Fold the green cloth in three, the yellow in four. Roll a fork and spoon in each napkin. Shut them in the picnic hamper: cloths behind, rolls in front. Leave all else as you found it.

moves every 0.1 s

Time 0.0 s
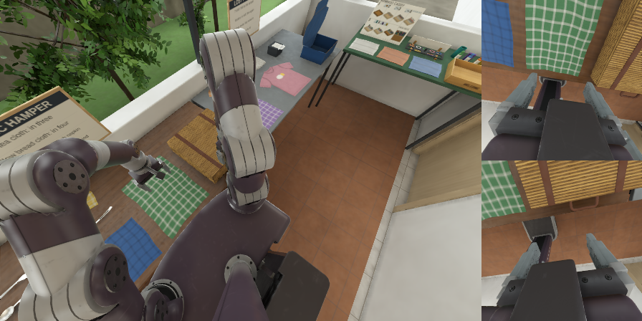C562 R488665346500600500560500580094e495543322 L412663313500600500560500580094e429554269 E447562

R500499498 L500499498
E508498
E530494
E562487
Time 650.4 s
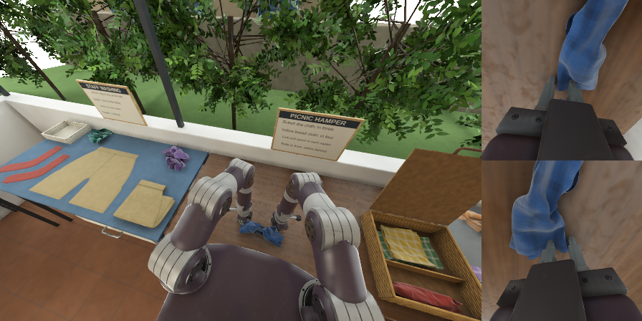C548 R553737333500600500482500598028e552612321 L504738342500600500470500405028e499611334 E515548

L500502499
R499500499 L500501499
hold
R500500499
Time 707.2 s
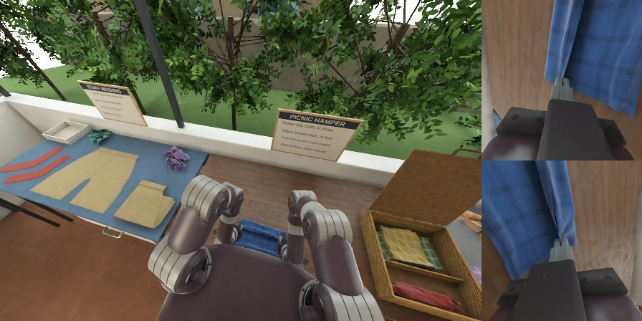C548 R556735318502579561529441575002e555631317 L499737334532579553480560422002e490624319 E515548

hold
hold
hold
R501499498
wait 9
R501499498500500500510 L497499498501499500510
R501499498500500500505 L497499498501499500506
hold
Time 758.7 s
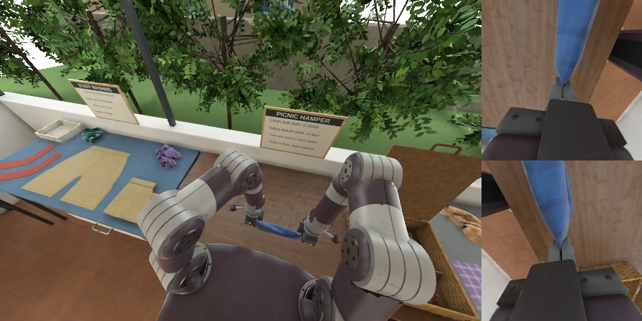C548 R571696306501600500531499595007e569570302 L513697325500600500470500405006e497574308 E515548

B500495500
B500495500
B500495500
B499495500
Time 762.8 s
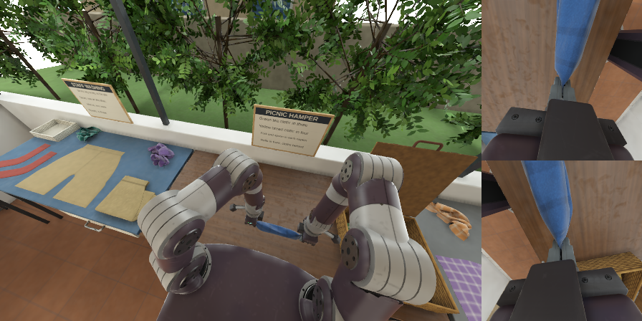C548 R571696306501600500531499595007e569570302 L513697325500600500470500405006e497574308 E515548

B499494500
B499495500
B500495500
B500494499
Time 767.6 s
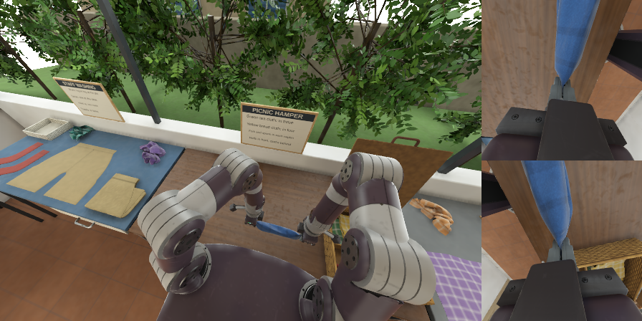C548 R571696306501600500531499595007e569570302 L513697325500600500470500405006e497574308 E515548

B499494500
B500495500
B500496500
B500496500
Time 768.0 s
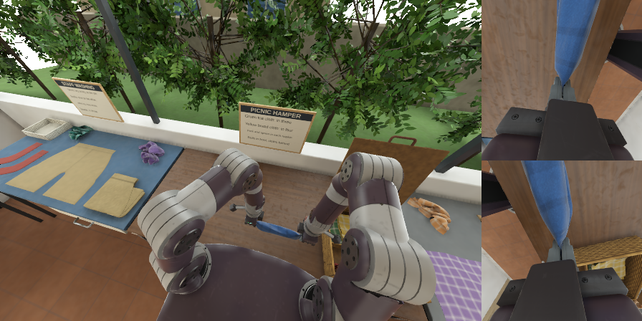C548 R571696306501600500531499595007e569570303 L513697325500600500470500405006e497574308 E515548

B500495500
B500496500
B500496500
B500497500
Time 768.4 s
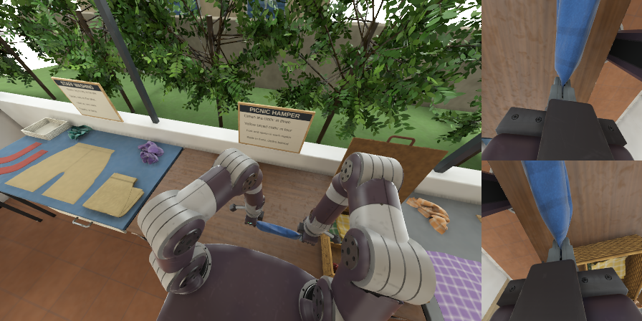C548 R571696306501600500531499595007e569570302 L513697325500600500470500405006e497574308 E515548

B500497500
B500498500
B500498500
B500498500
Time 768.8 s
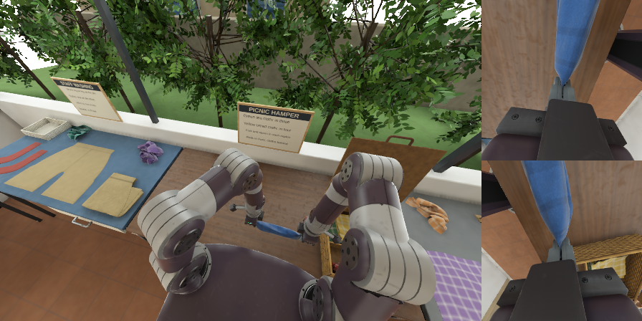C548 R571696306501600500531499595007e569570302 L513697325500600500470500405006e497574308 E515548

hold
hold
hold
hold
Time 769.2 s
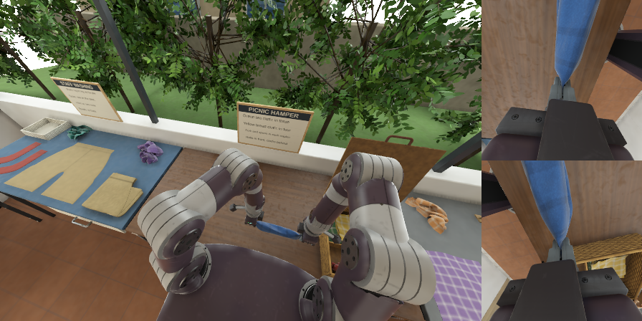C548 R571696306501600500531499595007e569570302 L513697325500600500470500405006e497574308 E515548

B500499500
hold
B500498500
hold
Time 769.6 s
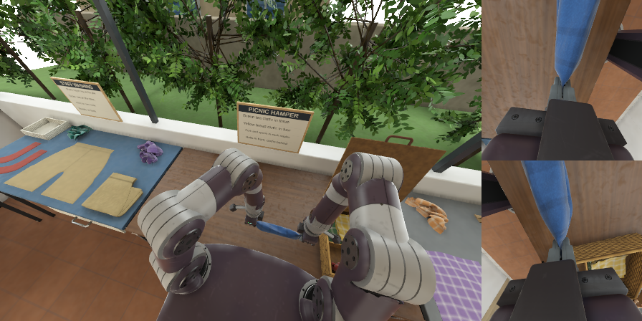C548 R571696306501600500531499595007e569570302 L513697325500600500470500405006e497574308 E515548

B499498500
B499497500
B500496500
B500496500
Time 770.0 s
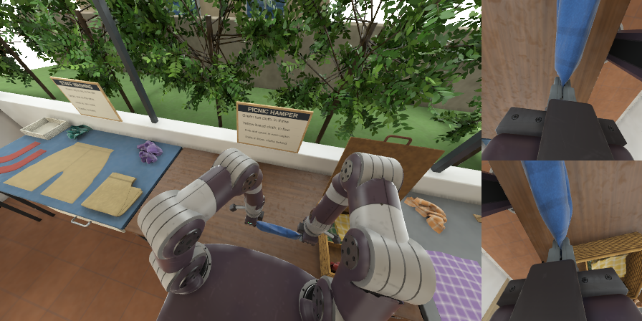C548 R571696306501600500531499595007e569570302 L513697325500600500470500405006e497574308 E515548

B500496500
B500496500
B500496500
B500496500
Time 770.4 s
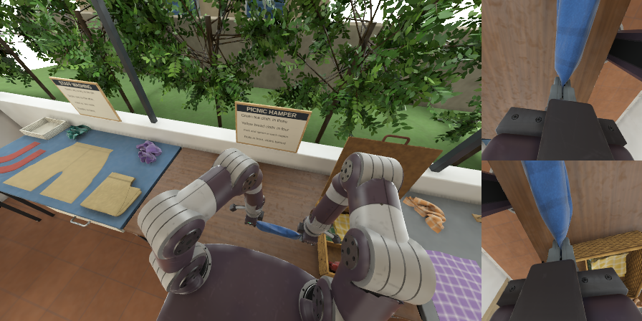C548 R571696306501600500531499595007e569570302 L513697325500600500470500405006e497574308 E515548

B500495500
B500495500
B499495499
B499495499
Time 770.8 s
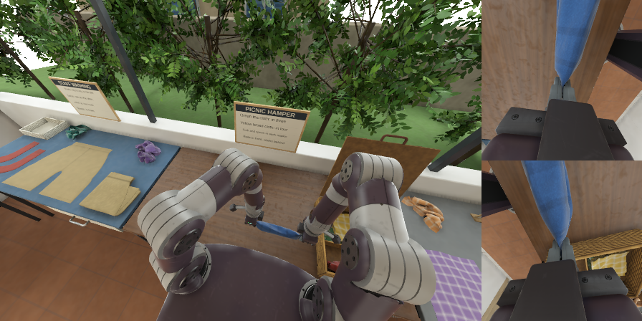C548 R571696306501600500531499595007e569570302 L513697325500600500470500405006e497574308 E515548

B500494500
B500494500
B500494500
B500495500
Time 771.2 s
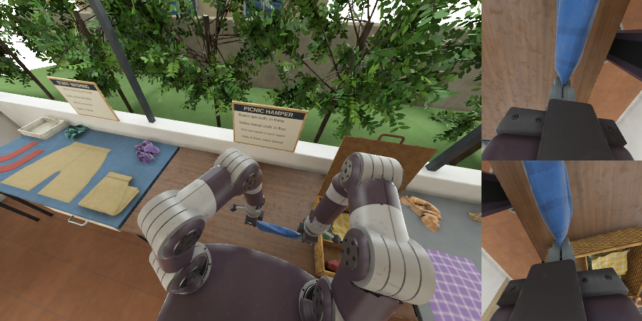C548 R571696306501600500531499595007e569570302 L513697325500600500470500405006e497574308 E515548

B500495500
B500494500
B500494500
B499495500
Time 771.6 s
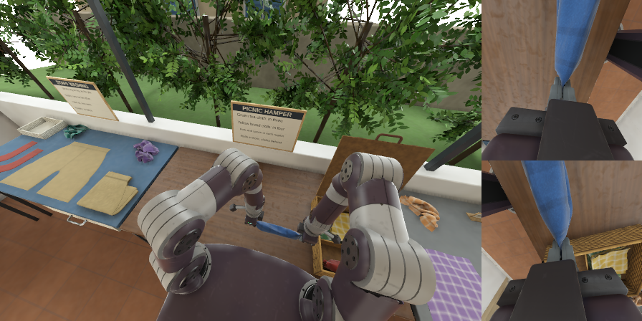C548 R571696306501600500531499595007e569570302 L513697325500600500470500405006e497574308 E515548

B499495500
B500495500
B500495500
B500496500
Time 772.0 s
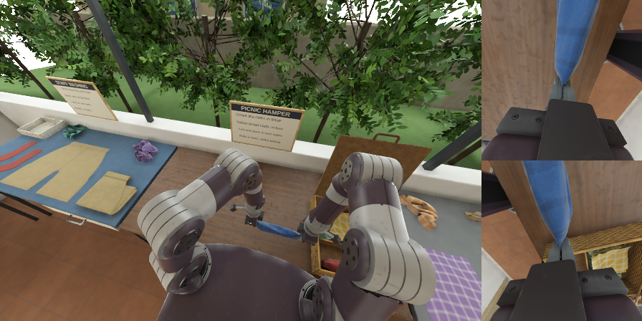C548 R571696306501600500531499595007e569570302 L513697325500600500470500405006e497574308 E515548

B500496500
B500496500
B500497500
B500497500
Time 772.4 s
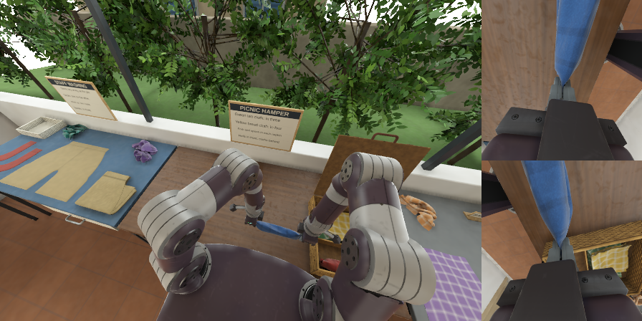C548 R571696306501600500531499595007e569570302 L513697325500600500470500405006e497574308 E515548

hold
B500498500
B500498499
hold
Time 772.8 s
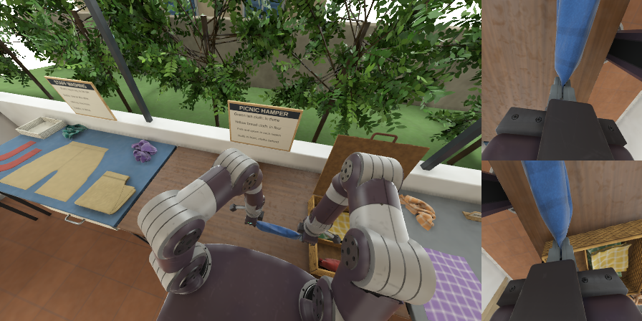C548 R571696306501600500531499595007e569570302 L513697325500600500470500405006e497574308 E515548

hold
hold
B500499501
hold
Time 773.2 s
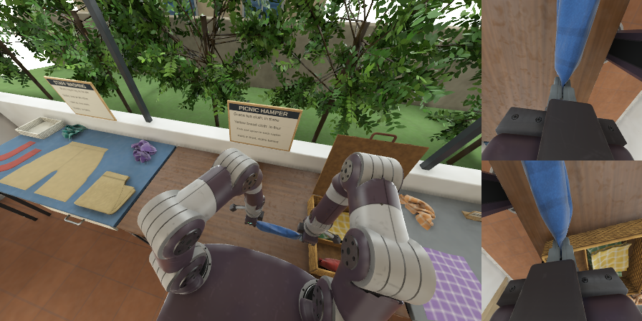C548 R571696306501600500531499595007e569570302 L513697325500600500470500405006e497574308 E515548

hold
B499499499
B499498499
B500497500
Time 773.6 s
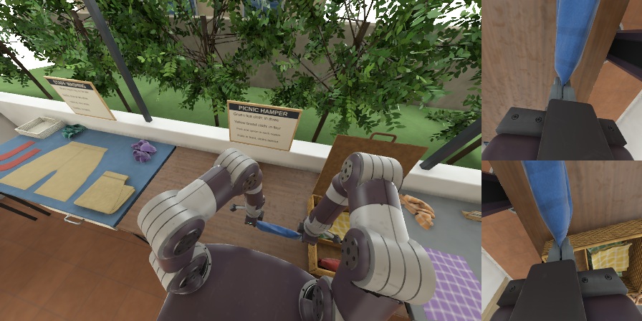C548 R571696306501600500531499595007e569570302 L513697325500600500470500405006e497574308 E515548

hold
B500497500
B500497500
B500496500
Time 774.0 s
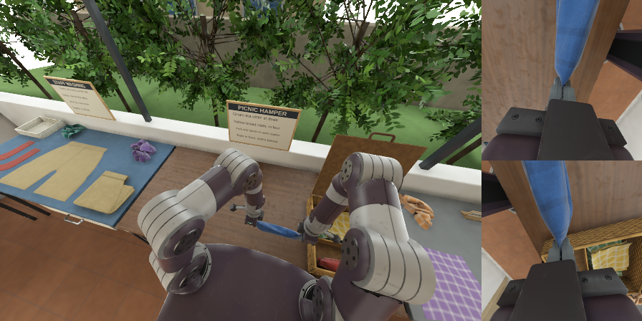C548 R571696306501600500531499595007e569570302 L513697325500600500470500405006e497574308 E515548

B500496500
B500495500
B500495500
B499495500
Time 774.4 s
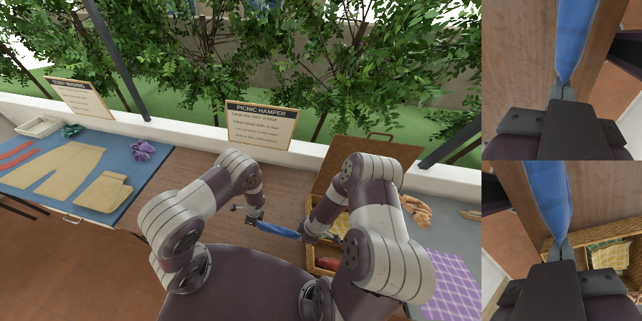C548 R571696306501600500531499595007e569570302 L513697325500600500470500405006e497574308 E515548

B499495500
B500495500
B500495500
B500495500
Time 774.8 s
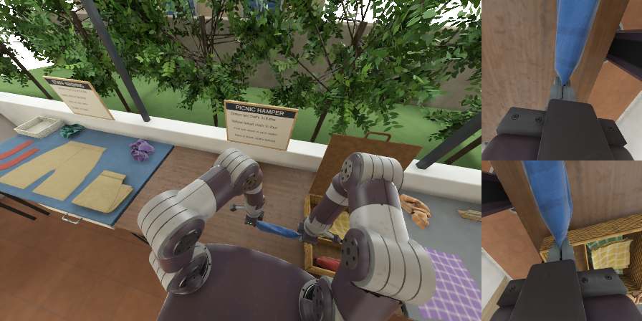C548 R571696306501600500531499595007e569570302 L513697325500600500470500405006e497574308 E515548

B500494499
B500494499
B499494500
B499495500
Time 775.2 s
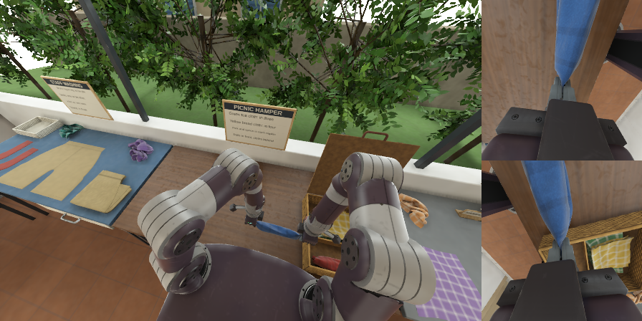C548 R571696306501600500531499595007e569570302 L513697325500600500470500405006e497574308 E515548

B500495500
B500495500
B500494500
B500495500
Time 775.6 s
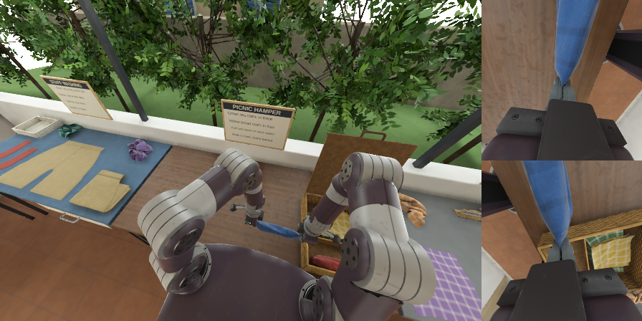C548 R571696306501600500531499595007e569570302 L513697325500600500470500405006e497574308 E515548

B500495500
B500495500
B500495500
B500496500
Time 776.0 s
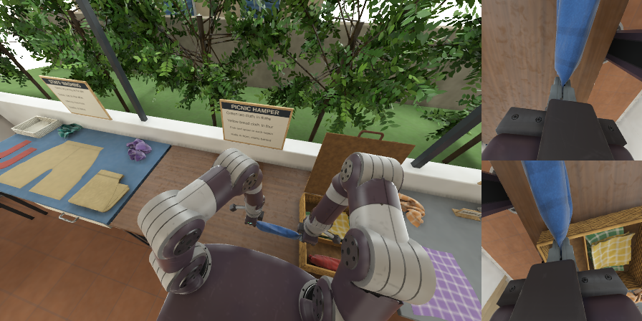C548 R571696306501600500531499595007e569570302 L513697325500600500470500405006e497574308 E515548

B499497500
B499497500
B500497500
B500497500
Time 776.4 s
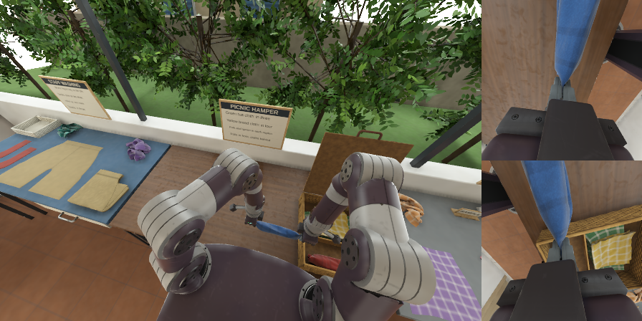C548 R571696306501600500531499595007e569570302 L513697325500600500470500405006e497574308 E515548

B500498500
B500498500
hold
hold
